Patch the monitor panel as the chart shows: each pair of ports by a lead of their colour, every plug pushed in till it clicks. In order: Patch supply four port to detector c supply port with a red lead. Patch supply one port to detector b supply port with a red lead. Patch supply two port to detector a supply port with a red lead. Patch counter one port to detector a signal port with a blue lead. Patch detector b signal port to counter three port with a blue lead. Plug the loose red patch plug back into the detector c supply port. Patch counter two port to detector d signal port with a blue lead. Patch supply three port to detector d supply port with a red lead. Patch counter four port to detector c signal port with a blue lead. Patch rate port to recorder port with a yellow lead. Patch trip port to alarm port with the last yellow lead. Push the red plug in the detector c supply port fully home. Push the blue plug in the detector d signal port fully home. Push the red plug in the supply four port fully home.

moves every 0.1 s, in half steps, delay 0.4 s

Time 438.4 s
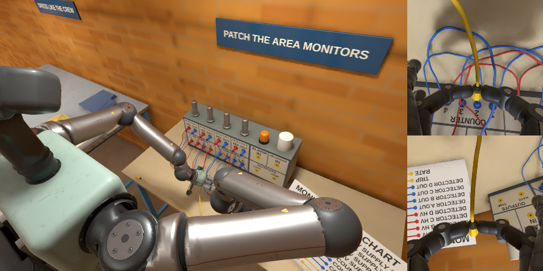C542 R530699361545582536444495583009t500483629i523580644m500510631r477577645e549603296 L484746428539583540423505564008t500516630i523423646m500490631r477423646e408633433

B514449500
B514445500
L496498501500498500500 B514445500
B513450500
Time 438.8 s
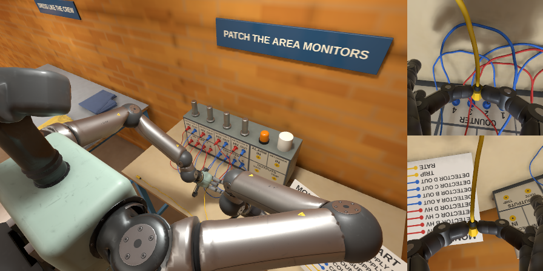C542 R539699358545582536444495583009t500483629i523578645m500510631r477577645e557603293 L494746424539583540423506564008t500516630i523423646m500490631r477423646e417633429

B511458500
L492498501 B509468500
B506478500
hold
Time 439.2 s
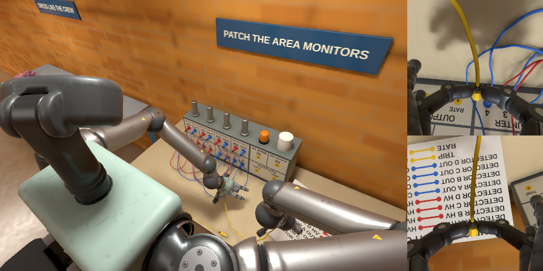C542 R564700348545582536444495583009t500483629i523578645m500510631r477577645e580603284 L518746415538583540423505563008t500516630i523423646m500490631r477423646e439633420

hold
hold
hold
hold
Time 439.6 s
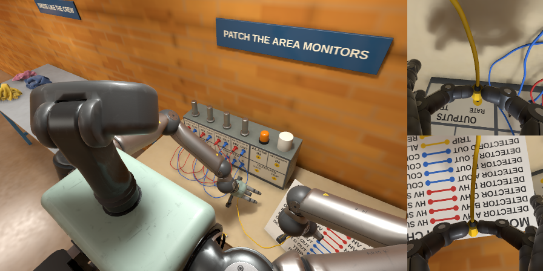C542 R576700343545582536444494582009t500483629i523578645m500510631r477577645e594603280 L530746410538583540423505563008t500516630i523423646m500490631r477423646e453633415

hold
hold
hold
hold
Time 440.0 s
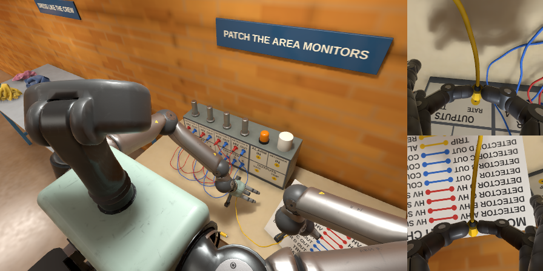C542 R574699344545582536444495582009t500483629i523578645m500510631r477577645e594603279 L529746411539583540423505563008t500516630i523423646m500490631r477423646e453633415

hold
hold
R492510499 L511502514
R484524501 L522506533
